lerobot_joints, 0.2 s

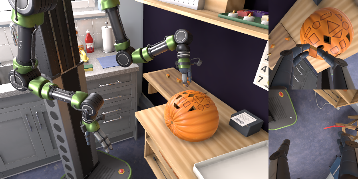R joints -7 -31 117 5 -107 16, 258 -204 67, 31 -6 -95, 94 -14 31, 126, tips 0 -75 146, 12 74 147, -12 74 147. L joints 5 9 112 28 -107 100, 538 240 259, 18 24 -95, 14 -97 -22, 18, tips 0 18 145, 12 -17 147, -12 -18 147. Torso joints 815. Base. Camera 729 -716 778, -40 76 -52, 88 47 -1
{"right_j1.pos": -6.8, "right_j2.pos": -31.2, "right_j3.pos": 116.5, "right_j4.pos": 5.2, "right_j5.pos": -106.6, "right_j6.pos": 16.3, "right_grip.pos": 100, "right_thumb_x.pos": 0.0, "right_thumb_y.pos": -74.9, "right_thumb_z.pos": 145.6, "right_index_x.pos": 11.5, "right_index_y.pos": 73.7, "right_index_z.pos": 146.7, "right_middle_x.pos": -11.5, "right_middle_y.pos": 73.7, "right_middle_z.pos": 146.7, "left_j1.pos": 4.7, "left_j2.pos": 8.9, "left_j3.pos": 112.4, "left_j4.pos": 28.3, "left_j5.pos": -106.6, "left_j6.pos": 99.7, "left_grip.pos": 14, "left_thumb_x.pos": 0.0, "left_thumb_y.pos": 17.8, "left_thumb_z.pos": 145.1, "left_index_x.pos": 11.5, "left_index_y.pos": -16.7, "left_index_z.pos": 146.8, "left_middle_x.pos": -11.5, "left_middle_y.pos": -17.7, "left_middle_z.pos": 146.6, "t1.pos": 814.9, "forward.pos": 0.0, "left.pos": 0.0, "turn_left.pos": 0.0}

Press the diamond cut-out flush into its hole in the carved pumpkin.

{"right_j1.pos": -6.8, "right_j2.pos": -31.2, "right_j3.pos": 116.6, "right_j4.pos": 5.2, "right_j5.pos": -106.6, "right_j6.pos": 16.3, "right_grip.pos": 100, "right_thumb_x.pos": 0.0, "right_thumb_y.pos": -74.8, "right_thumb_z.pos": 145.6, "right_index_x.pos": 11.5, "right_index_y.pos": 73.6, "right_index_z.pos": 146.8, "right_middle_x.pos": -11.5, "right_middle_y.pos": 73.6, "right_middle_z.pos": 146.8, "left_j1.pos": 2.9, "left_j2.pos": 15.7, "left_j3.pos": 103.6, "left_j4.pos": 31.7, "left_j5.pos": -101.9, "left_j6.pos": 115.0, "left_grip.pos": 2, "left_thumb_x.pos": 0.0, "left_thumb_y.pos": 9.7, "left_thumb_z.pos": 142.1, "left_index_x.pos": 11.5, "left_index_y.pos": -7.9, "left_index_z.pos": 143.8, "left_middle_x.pos": -11.5, "left_middle_y.pos": -10.9, "left_middle_z.pos": 144.8, "t1.pos": 814.8, "forward.pos": 0.1, "left.pos": -0.1, "turn_left.pos": 0.0}
